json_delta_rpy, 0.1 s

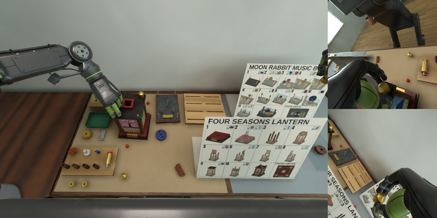R 351 -395 456, 0 0 -100, 92 40 0, 18, tips 15 28 124, 23 61 126, 6 61 126, -10 43 56, -22 42 51. L 409 208 215, 0 -2 -100, 73 68 -1, 37, tips 15 -20 125, 24 -72 125, 6 -73 126, -10 -41 66, -21 -39 59. Base. Head 0 55. Camera 94 0 680, 57 0 -82, 0 -100 0

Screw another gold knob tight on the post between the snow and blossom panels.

{"right": {"position": {"x": 0.3, "y": -0.4, "z": -0.2}, "grip": 0.03}, "left": {"position": {"x": 0.3, "y": -0.6, "z": 0.2}, "rotation": {"roll": 0.1, "pitch": 0.1, "yaw": 0.9}}}
